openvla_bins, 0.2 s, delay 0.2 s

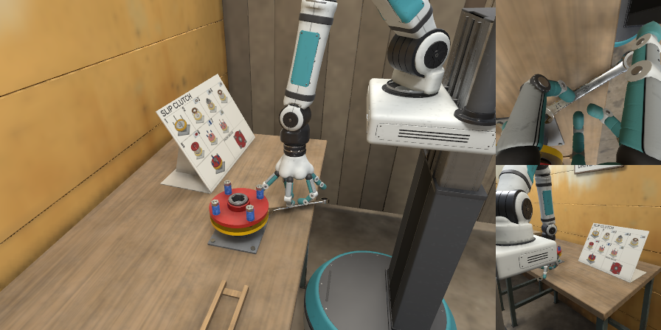R 133 105 917, 4 92 38, 25 36 -90, 28, tips 0 -22 133, 111 -36 131, 13 18 132, -13 18 133, -113 -37 129. Base. Camera 591, -4 -86 -51

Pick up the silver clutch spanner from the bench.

128 133 131 128 128 128 45 128 128 128 128 128 128 128 128 128 128 128 128 128 128 128 128 128 128
